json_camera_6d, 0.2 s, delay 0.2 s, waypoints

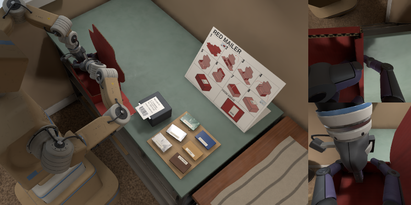R -365 -222 1478, -50 -36 79, 83 -47 30, 56, tips 0 -37 146, 0 36 147. L -364 -194 1546, 13 46 88, -56 -70 45, 2, tips 0 12 144, 0 -7 144. Base. Camera 1985, 0 -53 -84
{"right": {"position": [-0.365, -0.222, 1.478], "rotation": [-0.265, -0.804, -0.532, 0.827, -0.473, 0.304], "gripper": 0.056, "thumb": [0.000, -0.037, 0.146], "index": [0.000, 0.036, 0.147]}, "left": {"position": [-0.364, -0.194, 1.546], "rotation": [-0.821, 0.548, -0.161, -0.556, -0.701, 0.447], "gripper": 0.002, "thumb": [0.000, 0.012, 0.144], "index": [0.000, -0.007, 0.144]}, "base": [0.000, 0.000, 0.000]}

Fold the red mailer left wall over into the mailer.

{"right": {"position": [-0.367, -0.225, 1.481], "rotation": [-0.263, -0.803, -0.534, 0.830, -0.471, 0.299], "gripper": 0.056, "thumb": [0.000, -0.037, 0.146], "index": [0.000, 0.036, 0.147]}, "left": {"position": [-0.364, -0.194, 1.546], "rotation": [-0.821, 0.547, -0.162, -0.556, -0.702, 0.445], "gripper": 0.000, "thumb": [0.000, -0.015, 0.128], "index": [0.000, 0.029, 0.118]}, "base": [0.000, 0.000, 0.001]}
